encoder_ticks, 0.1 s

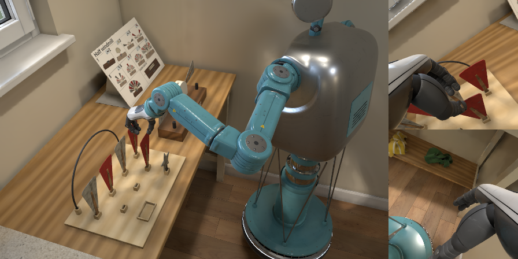R joints -20 13 -26 129 6 -74 19, 223 -82 693, -36 19 -91, 92 26 -30, 96, tips 15 -12 123, 21 106 124, 4 106 125. L joints 117 118 -90 115 78 -68 30, 350 582 1026, 11 -11 -99, -87 -50 -4, 22, tips 15 -28 124, 21 -65 126, 5 -65 125. Torso joints 267. Base. Camera -353 1062 1736, 53 -55 -65, -73 -68 -2
1817,2191,1754,3513,2119,1200,2269,96,15,-12,123,21,106,124,4,106,125,3376,3389,1022,3352,2940,1269,2384,22,15,-28,124,21,-65,126,5,-65,125,267,0,0,2048

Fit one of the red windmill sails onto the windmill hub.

1817,2191,1754,3513,2118,1200,2269,96,15,-12,123,21,106,124,4,106,125,3374,3395,1010,3351,2940,1284,2383,15,15,-33,124,21,-59,126,4,-61,125,267,0,0,2048
